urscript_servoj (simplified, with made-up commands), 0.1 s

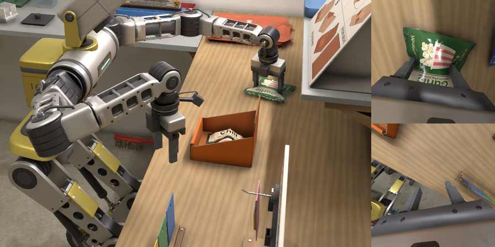R joints 126 67 -105 115 -70 101 2, 364 -296 155, 0 0 -100, 71 -71 0, 60. L joints 87 39 -86 58 -103 90 88, 585 355 16, 7 16 -98, 94 -35 0, 81. Torso joints 256. Base. Camera 631 -1392 950, -16 83 -53, 98 20 1
right: servoj([2.1994, 1.1780, -1.8388, 2.0010, -1.2219, 1.7573, 0.0373])
right: rq_move(117)
left: servoj([1.5161, 0.6854, -1.4945, 1.0167, -1.8052, 1.5749, 1.5441])
left: rq_move(67)
set_torso([0.256])
set_base([0.000, 0.000, 0.0000])

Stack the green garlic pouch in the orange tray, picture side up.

right: servoj([2.1993, 1.1753, -1.8389, 1.9986, -1.2213, 1.7576, 0.0372])
left: servoj([1.5106, 0.6831, -1.4979, 1.0106, -1.8050, 1.5745, 1.5404])
left: rq_move(80)
set_base([0.000, 0.000, -0.0001])
